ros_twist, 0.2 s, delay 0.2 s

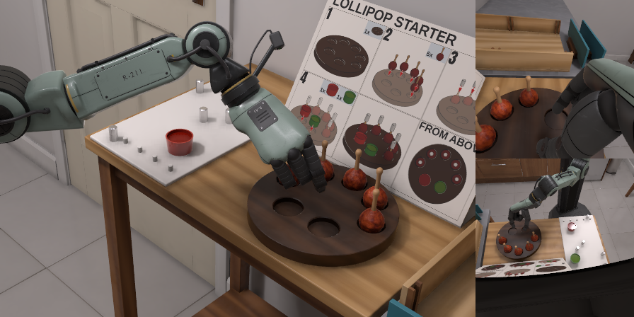R 376 -659 937, 35 -32 -88, -67 -74 0, 27, tips 19 25 149, 19 89 150, 8 52 85, -13 48 79. Camera -548 -942 1602, 76 34 -56, 42 -91 2

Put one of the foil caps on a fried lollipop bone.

twist: {linear: {x: 0.034, y: 0.219, z: -0.014}, angular: {x: 0.01, y: 0.02, z: 0.25}}
gripper: {position: 0.027}
thumb: {thumb_x: 0.000, thumb_y: 0.000, thumb_z: 0.000}
index: {index_x: 0.000, index_y: 0.000, index_z: 0.000}
middle: {middle_x: 0.000, middle_y: -0.001, middle_z: 0.006}
ring: {ring_x: 0.000, ring_y: 0.000, ring_z: 0.000}
